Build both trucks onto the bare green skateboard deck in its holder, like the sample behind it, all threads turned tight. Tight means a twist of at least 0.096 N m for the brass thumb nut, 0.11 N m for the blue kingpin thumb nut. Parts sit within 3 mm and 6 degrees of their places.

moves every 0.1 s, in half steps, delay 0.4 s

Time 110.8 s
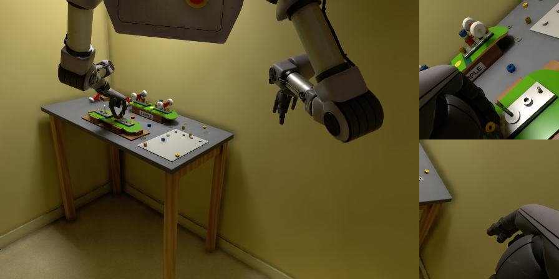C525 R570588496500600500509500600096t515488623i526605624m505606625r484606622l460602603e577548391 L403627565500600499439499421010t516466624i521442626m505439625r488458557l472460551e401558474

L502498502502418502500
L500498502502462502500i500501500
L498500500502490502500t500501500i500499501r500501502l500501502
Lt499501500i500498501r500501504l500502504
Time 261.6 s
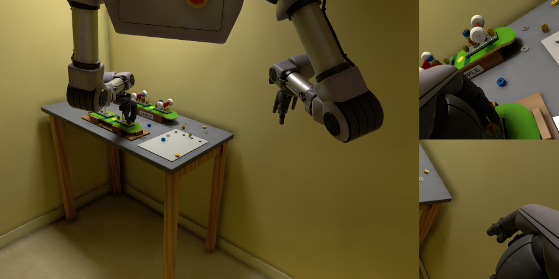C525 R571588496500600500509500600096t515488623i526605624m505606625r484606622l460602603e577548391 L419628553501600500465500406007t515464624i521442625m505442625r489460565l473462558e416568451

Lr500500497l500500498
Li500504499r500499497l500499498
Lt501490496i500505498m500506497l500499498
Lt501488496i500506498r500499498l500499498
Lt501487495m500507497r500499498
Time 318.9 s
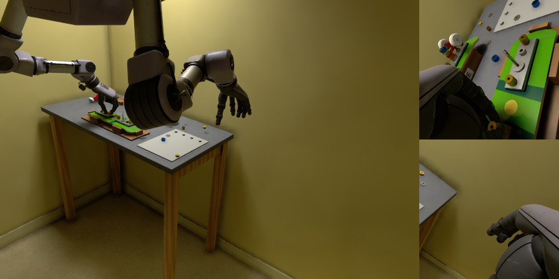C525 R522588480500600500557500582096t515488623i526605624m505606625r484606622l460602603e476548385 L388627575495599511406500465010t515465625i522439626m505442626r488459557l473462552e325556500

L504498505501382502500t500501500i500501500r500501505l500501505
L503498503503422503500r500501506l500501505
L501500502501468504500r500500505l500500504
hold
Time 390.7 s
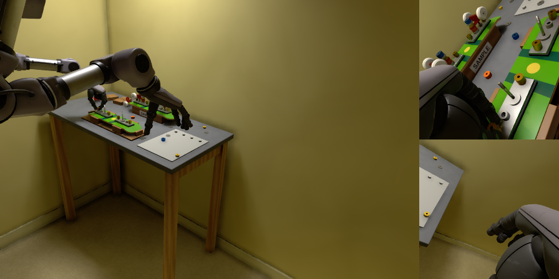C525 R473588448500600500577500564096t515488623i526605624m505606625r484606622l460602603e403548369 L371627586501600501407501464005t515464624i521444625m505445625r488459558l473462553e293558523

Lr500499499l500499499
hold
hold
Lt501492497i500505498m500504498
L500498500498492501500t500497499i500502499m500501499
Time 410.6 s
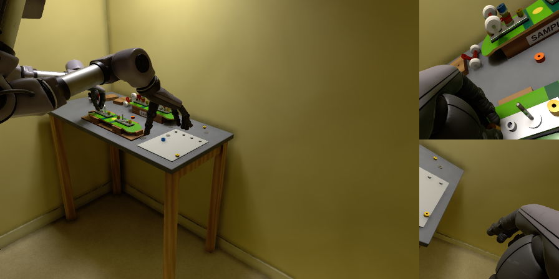C525 R473588448500600500577500564096t515488623i526605624m505606625r484606622l460602603e403548369 L372627587499600500455499411005t516463624i521443625m505443625r489460563l473463556e307565506

hold
L501500502t500488496i499507498m500507497r500499498l500499498
Lt499493498i500504499m500505498r500499499
Lt500497499i500501499m500502499l500501500
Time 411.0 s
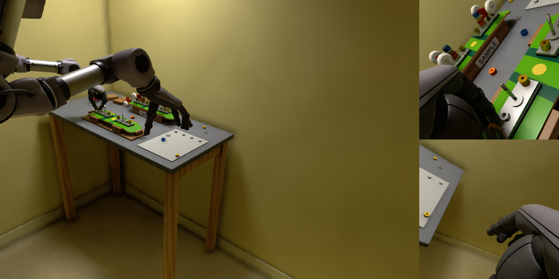C525 R472588448500600500577500564096t515488623i526605624m505606625r484606622l460602603e403548369 L371627586500600501409500459005t516463624i521443625m505443626r488459559l473462554e294559522

L500500500500492500500t500499500i500499500m500499500r500501501l500501501
L500500500500456500500t500500499
L502500499500418500500i500499500m500499500l500500501
L503502498500398500500t500500499m500499500
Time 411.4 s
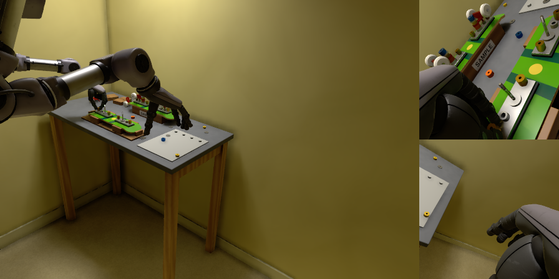C525 R472588448500600500577500564096t515488623i526605624m505606625r484606622l460602603e403548369 L372627586500600500409500459006t516464624i521443626m505443626r488458557l472461552e294559522

L503500500501390502500t500503500i500497500m500497500
L501500502501390502500i500496500m500496500
L504500502501388502500m500497500
L501500502501388502500r500500503l500500502
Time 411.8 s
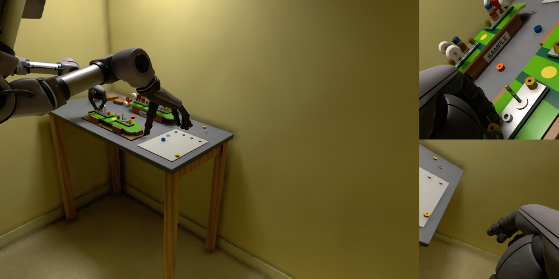C525 R472588448500600500577500564096t515488623i526605624m505606625r484606622l460602603e403548369 L372627586500600499430500429009t516465624i521441626m505441626r488459558l473462553e301563510

L501498502501396502500r500501506l500500504
L501498502501432502500m500501500r500501506l500500505
Li500501500r500500505
hold
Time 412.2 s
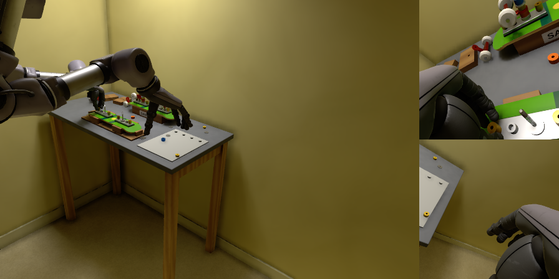C525 R472588448500600500577500564096t515488623i526605624m505606625r484606622l460602603e403548369 L372627587500600499499499400016t516468624i522437626m505437626r488459558l473462553e320568502

hold
Li500502500m500503500r500500501l500501501
Lt499496501i499506500m500506500
L500500500500502500500m500506500
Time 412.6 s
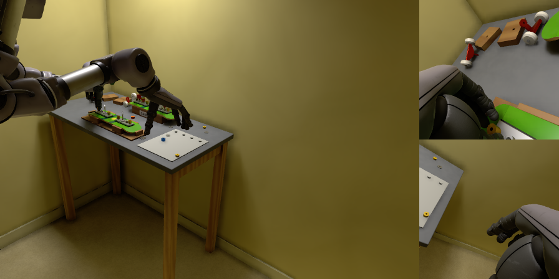C525 R473588448500600500577500564096t515488623i526605624m505606625r484606622l460602603e403548369 L372627587500600500538500407016t516468624i522437626m505438626r489460564l473462558e327568503

L500502500500510500500t500495500i499506499m500507499
L499502498500544500500i500503499m500503498
L499502496500580500500t501490497i500505498m500505497r500500498l500499499
L498502497500602500500t502484494i499506497m500507496r500500497l500500497
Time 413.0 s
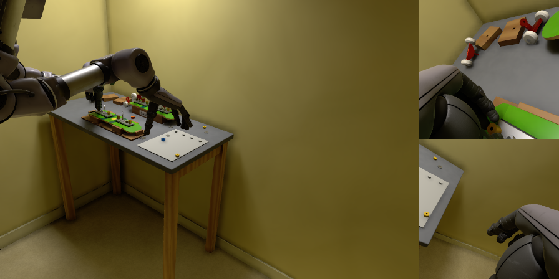C525 R473588448500600500577500564096t515488623i526605624m505606625r484606622l460602603e403548369 L372627587500600500537500407010t515467625i521441626m505442626r489460566l473463560e327568503

L499500498500610500500t501484494i499508497m500508496r500500497
L499500498499610498500i499509497r500500497l500500498
L499500498500610497500t500486495r500500497l500500498
L499500498500608497500r500500497l500500498
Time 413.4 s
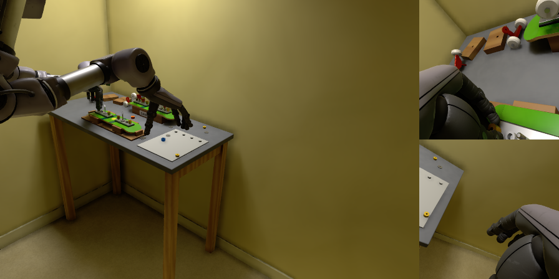C525 R473588448500600500577500564096t515488623i526605624m505606625r484606622l460602603e403548369 L372627587499600500501500400006t516464625i521443625m505443626r489460565l473462559e316567502

L497498500499602498500r500500497l500500498
L500498500499566498500
L500498500499528498500t499486495m500507497r500499497l500499498
hold
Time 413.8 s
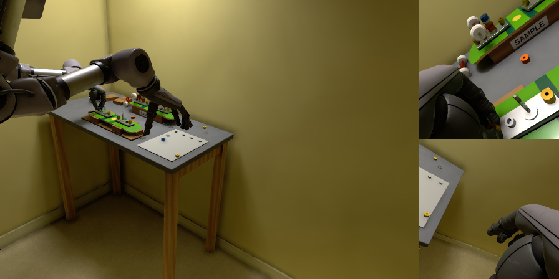C525 R472588448500600500577500564096t515488623i526605624m505606625r484606622l460602603e403548369 L372627586499600500439499421005t516463624i521443625m505444625r489460561l473462556e303564509

hold
Lt500489496i500506498m500505498r500499499l500500499
L501500502500492500500t500496499i500502499m500502499r500500501l500500499
L501500502500458500500t500501500i500499500m500500499l500500501
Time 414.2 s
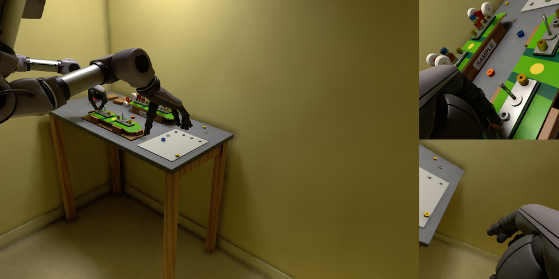C525 R472588448500600500577500564096t515488623i526605624m505606625r484606622l460602603e403548369 L372627586500600500409500459005t516464624i521443625m505444625r488459558l473462554e294559522

L500500500500420500500m500499500l500500501
L502500499500398500500i500499500m500499500
L500500500501390502500t500500499i500499500m500499500
L501500502501390502500t500502500i500497500m500498500
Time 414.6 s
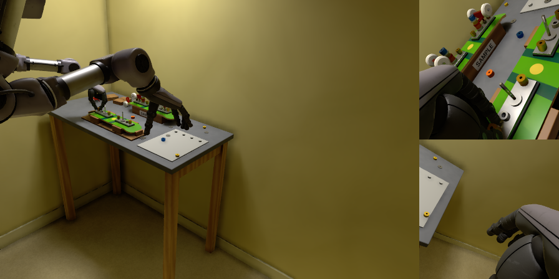C525 R472588448500600500577500564096t515488623i526605624m505606625r484606622l460602603e403548369 L372627587500600500411500455007t516465624i521443625m505444625r488459557l473462552e295560519

L501500502501390502500t500504500i500496500m500497500
L501500502501388502500t500502500i500498500
L503498500501396502500i500499500r500501503l500501502
L503498500501432502500r500501505l500501504
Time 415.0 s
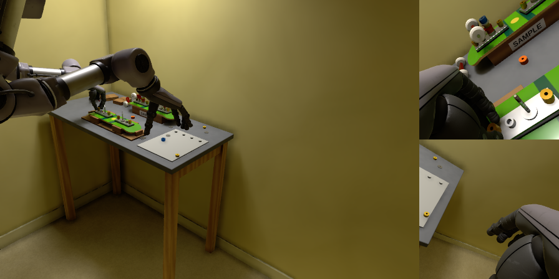C525 R473588448500600500577500564096t515488623i526605624m505606625r484606622l460602603e403548369 L372627587500600499461499408010t515466624i521441626m505441626r488459558l473462553e310566504

Lr500501506l500500505
Lr500500505
Ll500500502
L500500500t500499501i500503500m500503500r500500502l500500501
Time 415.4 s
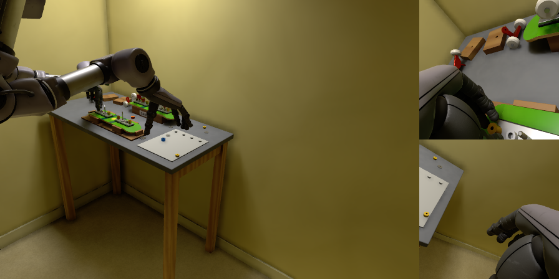C525 R473588448500600500577500564096t515488623i526605624m505606625r484606622l460602603e403548369 L372627587501600500526500403015t515468624i522438626m505438626r488459558l473462554e324568502

Lt500496501i499506500m500506500
Lt500495500m500506500
L500502500500502500500t500493499i499506499m500506499
L500502500500510500500t500497499i500503499m500502499
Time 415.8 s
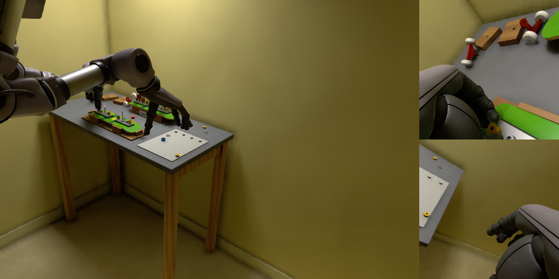C525 R473588448500600500577500564096t515488623i526605624m505606625r484606622l460602603e403548369 L372627587500600500537500407015t515468624i522438626m505438626r489460565l473462559e327568503

L499502498500544500500t501491497i500505498m500504497r500500499
L500502497500580500500t501485495i499507497m500507496r500500497l500500497
L498500497500602500500t501483494i499508497m500508496
L499500498500608500500i499509497r500500497
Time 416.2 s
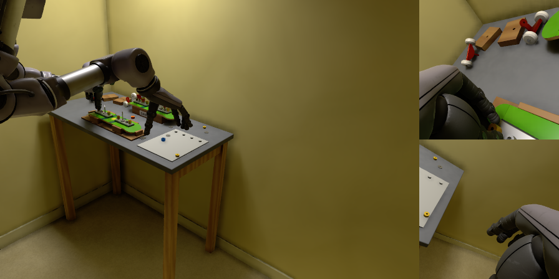C525 R473588448500600500577500564096t515488623i526605624m505606625r484606622l460602603e403548369 L372627587500600500536500407007t515465625i521443626m505443626r489460566l473462559e327568502

L499500498500608500500r500500497l500500498
L497500500499608498500r500500497l500500498
L497500500499608498500r500500497l500500498
L497500500499600498500
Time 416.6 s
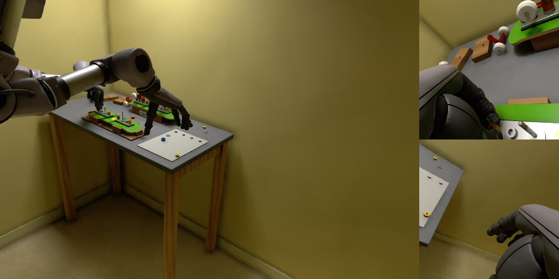C525 R473588448500600500577500564096t515488623i526605624m505606625r484606622l460602603e403548369 L372627587499600500481500402005t515464624i521443625m505444625r489460563l473462556e311566503

L500498500499568498500r500499497l500499498
L500500500499528498500
hold
Lr500499499l500499498
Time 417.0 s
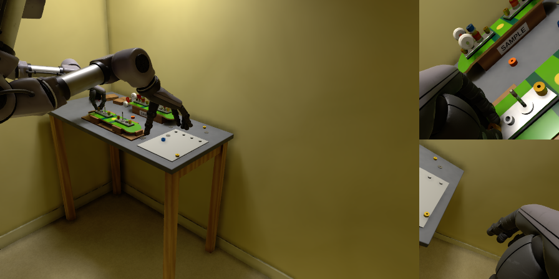C525 R472588448500600500577500564096t515488623i526605624m505606625r484606622l460602603e403548369 L372627586499600500426499433005t515464624i521443626m505444625r489460560l473462554e299562513

L500500500500500500500t501488496i499506498m500506498l500499499
Lt500496499i500502499m500502499
L500500500500492500500t500501500i500499500m500499500r500501501l500501501
L500500500500458500500
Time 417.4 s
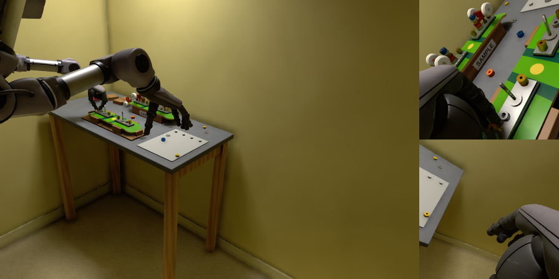C525 R472588448500600500577500564096t515488623i526605624m505606625r484606622l460602603e403548369 L372627586500600500409500458005t515464624i521444625m505444625r488459557l473461552e294559522

L500500500500420500500i500499500m500499500
L502502499500398500500t500501500
L503500500501392502500t500503500i500497500m500497500
L501500502501394502500t500504499i500496499m500496499
L501500502501390502500t500502500
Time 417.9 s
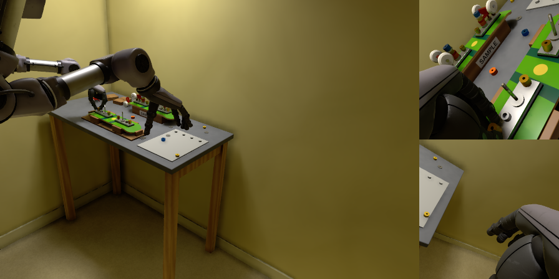C525 R472588448500600500577500564096t515488623i526605624m505606625r484606622l460602603e403548369 L372627587500600500418500442009t515466625i521442626m505442626r488459557l473461552e298562514

L501500502501390502500i500498500r500500503l500501503
L504498502501398502500r500501506l500501505
L501498502501434502500r500501506l500501505
Li500501500r500500505l500500504
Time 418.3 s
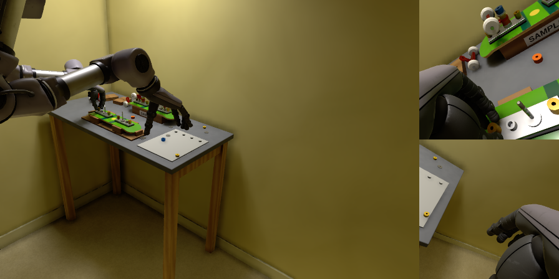C525 R473588448500600500577500564096t515488623i526605624m505606625r484606622l460602603e403548369 L372627587500600499470499405014t515468624i522439625m505439625r488459557l473461552e310566504

hold
L500500500
Lr500500501
hold
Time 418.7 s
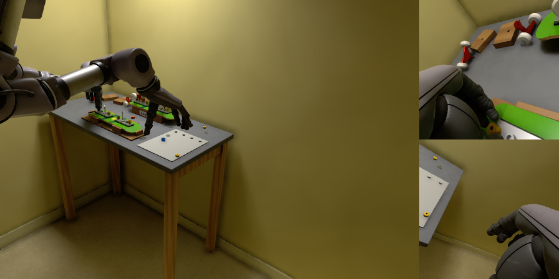C525 R473588448500600500577500564096t515488623i526605624m505606625r484606622l460602603e403548369 L372627587501600500535500406017t515469625i522437625m505437625r489460563l473463557e326568503

Lt500496500i500503500m500503500
Lt500494500i500505500m500504500
Li500505500m500504500
L500502500500502500500t500499500i499505500m500504501
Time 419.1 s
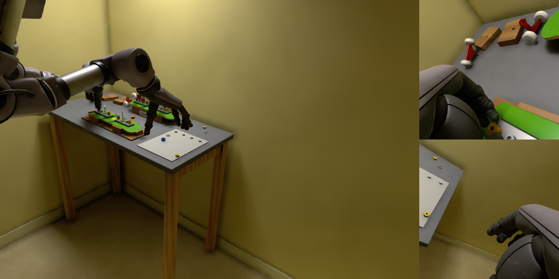C525 R473588448500600500577500564096t515488623i526605624m505606625r484606622l460602603e403548369 L372627587500600500537500407016t515469625i522438625m505437625r489460566l473462559e327568503

L500502500500524500500i500501499m500504500
L499502498500564500500t501494498i500503499m500501499
L498502497500594500500t501487496i500505498m500502497r500500498l500500499
L499500498500604500500t501483495i499508498m500505497r500500497l500500497
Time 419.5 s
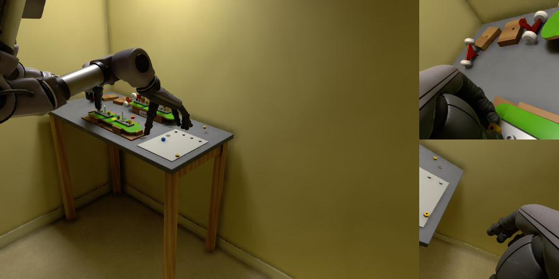C525 R473588448500600500577500564096t515488623i526605624m505606625r484606622l460602603e403548369 L372627587500600500536500407009t515466625i521442626m505442626r489460566l473462559e327568503

L497500500500608500500t501483494i499509497m500506497r500500497
L498498501500606497500t500485495r500500497l500500498
L498498501500608497500r500500497l500500498
L498498501499606498500r500500497l500500498
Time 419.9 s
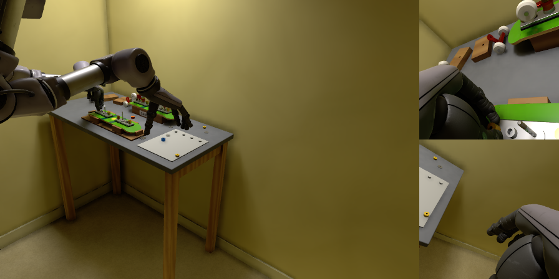C525 R473588448500600500577500564096t515488623i526605624m505606625r484606622l460602603e403548369 L372628586499600500481499402006t516463624i521443626m505442624r489460564l473462558e314566503

L500498503500586500500
L501498502499544498500r500499497l500499498
hold
hold
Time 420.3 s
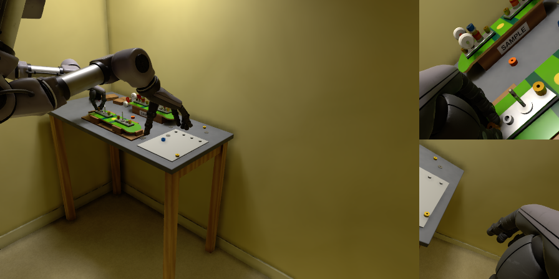C525 R472588448500600500577500564096t515488623i526605624m505606625r484606622l460602603e403548369 L371628586499600500419499441005t515463624i521443625m505443624r489460560l473462555e297561516

Lt500489497i500506498m500503499r500499498l500499498
Lt500495498i500503499m500502499r500500499l500500499
Lt500499500i500501500m500501500r500500501l500500501
L501500502500476500500t500500499i500499500m500499500
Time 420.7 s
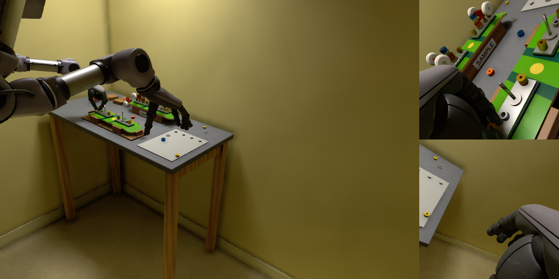C525 R472588448500600500577500564096t515488623i526605624m505606625r484606622l460602603e403548369 L371627586500600500410500457005t515463624i521443626m505443624r488459557l473461553e294559522

L501500502500438500500
L502500499500408500500t500500499i500499500m500498500
L503500500501394502500i500499500
L503500500501394502500t500503500i500497499m500496499
L501500502501392502500m500497499
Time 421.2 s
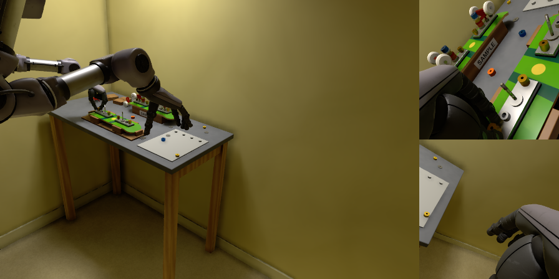C525 R472588448500600500577500564096t515488623i526605624m505606625r484606622l460602603e403548369 L372627587500600500415500448009t515466625i521442626m505442625r488459558l473461553e297561517

L501500502501392502500t500502500i500498500m500499500
L501500502501390502500i500499500r500501504l500501503
L501500502501414502500m500501501r500501505l500501504
L500500500501454502500m500500501r500501506l500501504
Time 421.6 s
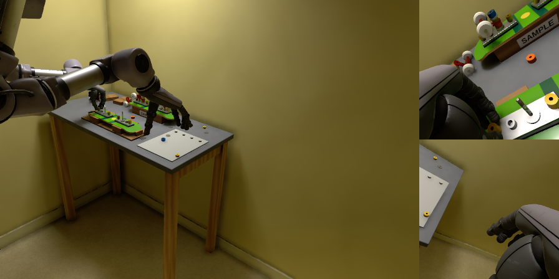C525 R473588448500600500577500564096t515488623i526605624m505606625r484606622l460602603e403548369 L372627587500600499470499405013t515467624i522439625m505439624r488459558l473461553e312566503

Ll500500503
Lr500500503l500500502
L500500500
Lt500497500i500502500m500503500l500500501
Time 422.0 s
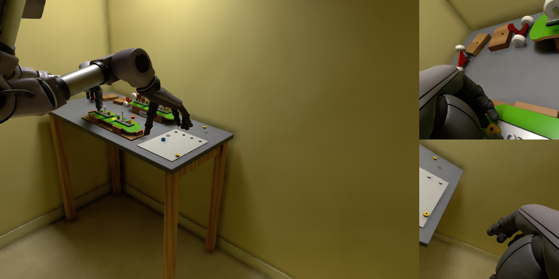C525 R473588448500600500577500564096t515488623i526605624m505606625r484606622l460602603e403548369 L372627587501600500531499405015t515468624i522438625m505439625r489460561l473462556e325568503

L500500500500502500500t500496500i500504500m500505500
Lt500496500m500505500
L500500500500502500500t500496500i500504500m500505500
L500502500500524500500t500501500i500504500m500500499
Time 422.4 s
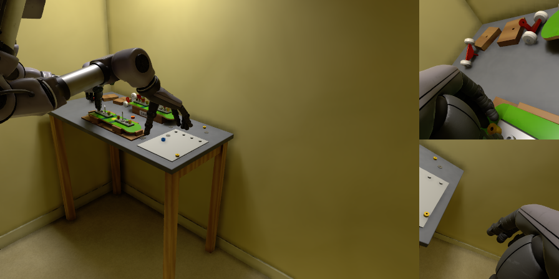C525 R473588448500600500577500564096t515488623i526605624m505606625r484606622l460602603e403548369 L372627587500600500537500407015t515468624i522438625m505438625r489460566l473462559e327568503

L499502498500564500500i500504500m500500499
L498502497500594500500t500499499i500501500m500501499
L499500498500604500500t501492498i500502499m500505499r500500499l500500499
L499500498500606500500t501486496i500505498m500507498r500500497l500500497
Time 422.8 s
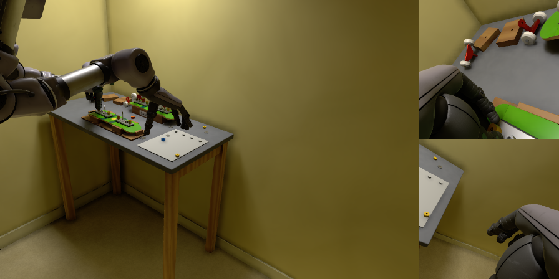C525 R473588448500600500577500564096t515488623i526605624m505606625r484606622l460602603e403548369 L372627587500600500535500406008t515466625i521442625m505443626r489460566l473462560e327568503

L497498500500606500500t501483495i499508497m500508497
L497498500499606498500r500500497l500500498
L498498501499608498500r500500497l500500498
L498498501500584497500t499486495l500500498
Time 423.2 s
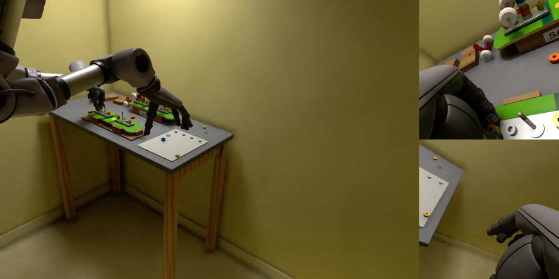C525 R473588448500600500577500564096t515488623i526605624m505606625r484606622l460602603e403548369 L372628587499600500464499407006t516465624i521444625m505444625r489460565l473462558e309566505

L500498500500546497500r500500497l500500498
L501498502499514498500
L501498502r500499497l500499498
Lt499490497i500506498m500505497l500499498
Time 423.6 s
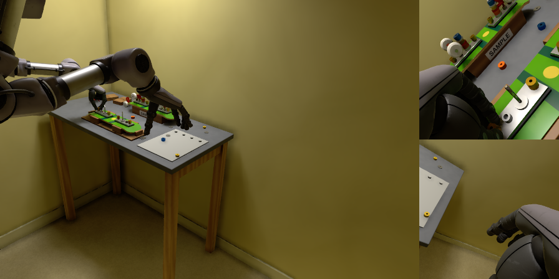C525 R472588448500600500577500564096t515488623i526605624m505606625r484606622l460602603e403548369 L371627587499600501413500452005t516464624i521443625m505445625r489460561l473462555e295560519

Lr500499498l500499498
Lt499495499i500503499m500503499r500500499l500500499
L500500500t500499500i500501500m500501500r500501501l500501501
L500500500500476500500t500500499i500499500m500499500
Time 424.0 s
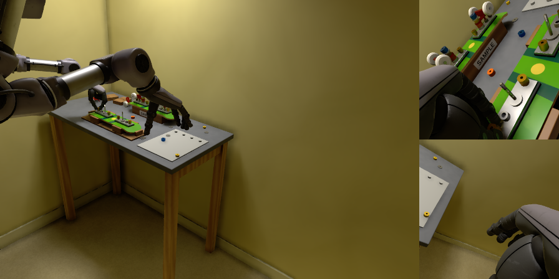C525 R473588448500600500577500564096t515488623i526605624m505606625r484606622l460602603e403548369 L372627587500600500410500457005t516464624i521444625m505444625r488459558l473462553e294559521

L500500500500438500500
L502500499500408500500t500500499i500499500m500499500
L502500499500396500500t500501500m500499500
L501500502501394502500t500503500i500497499m500497499
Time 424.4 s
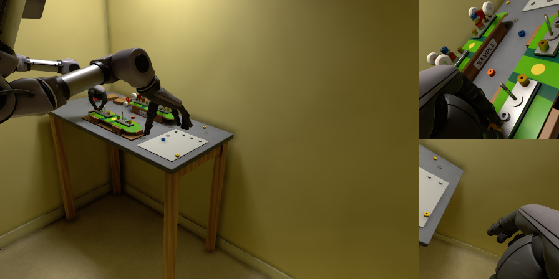C525 R473588448500600500577500564096t515488623i526605624m505606625r484606622l460602603e403548369 L372627587500600500410500456007t516465625i521443626m505444626r488459557l473462553e294559521

L501500502501394502500i500496499m500497499
L501500502501394502500t500501500i500498500m500498500
L501500502501394502500i500499500m500498500r500500504l500500503
L501500502501414502500r500501505l500500504
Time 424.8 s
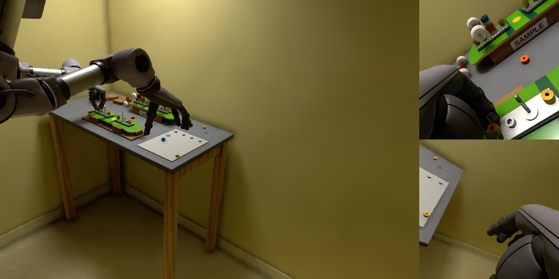C525 R473588448500600500577500564096t515488623i526605624m505606625r484606622l460602603e403548369 L372627587500600499454500411010t516467624i521441626m505441626r488460558l473462553e304564508

L502500499501454502500r500500506l500500504
L499500498t499500500r500500504l500500503
hold
Lr500500501
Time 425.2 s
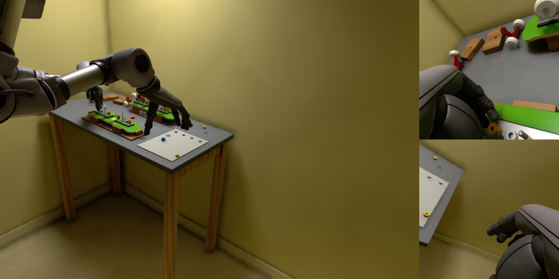C525 R473588448500600500577500564096t515488623i526605624m505606625r484606622l460602603e403548369 L372627587501600500530500405015t516468624i522438625m505438625r489460561l473462556e325568502

Lt500498500i500502500m500503500r500500501l500500501
L500500500498502501500t500496500i500503500m500504500
Li500504500m500504500
L498500501500502500500t500497500i500504500m500504500
L500502500500524500500t500501500i500504500m500504500
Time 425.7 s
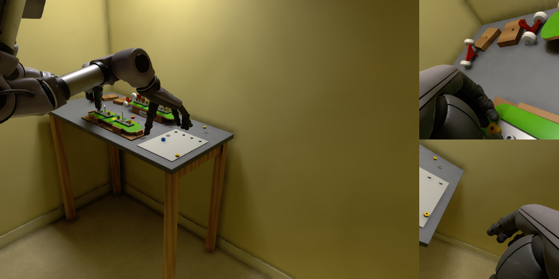C525 R473588448500600500577500564096t515488623i526605624m505606625r484606622l460602603e403548369 L372627587500600500536500407015t515468624i522438625m505438625r489460565l473462559e327568503

L499502498500562500500i500501500m500499500
L499502498500592500500t501493498i500502499m500502499r500500499l500500499
L498500497500604500500t501485495i500505498m500505497r500500497l500500497
L499500498499606498500t502480493i499509497m500509496
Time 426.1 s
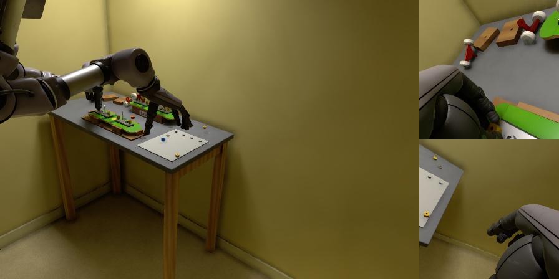C525 R473588448500600500577500564096t515488623i526605624m505606625r484606622l460602603e403548369 L372627587500600500535500406009t515466624i521442625m505442625r489460566l473462560e327568503

L497500500500604497500i499510496r500500497l500500498
L498498501500606497500t501484494r500500497l500500498
L498498501499606498500r500500497l500500498
L500498500499584498500r500500497l500500498
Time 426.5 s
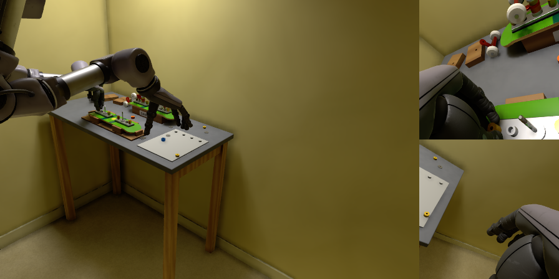C525 R473588448500600500577500564096t515488623i526605624m505606625r484606622l460602603e403548369 L372628587499600500481499402007t515464624i521442625m505443625r489460565l473462558e314566503

L500498500499546498500r500499497l500499498
hold
Lt500484494r500499498l500499498
hold
